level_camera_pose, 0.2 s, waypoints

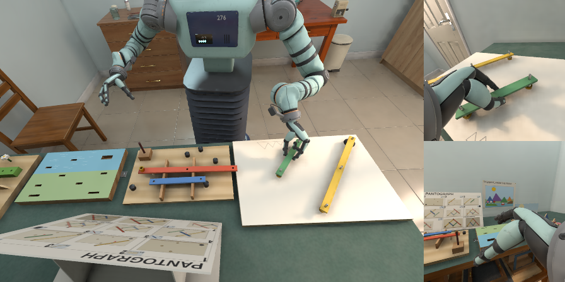R -376 422 597, 45 57 -69, -61 -37 -70, 81, tips 13 -10 103, 18 89 104, 3 90 105. L 230 537 390, -32 83 -45, -79 3 61, 8, tips 13 -23 104, 13 -53 106, 5 -36 58. Base. Camera 1380, -5 75 66, 100 7 0
R406606399545557431439463430081t500500500i500500500m500500500 L558634348468583455421503561008t500500500i500500500m500500500 B500500500

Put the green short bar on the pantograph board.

L558634347468583454421502561000t501496499i500504499m500500499
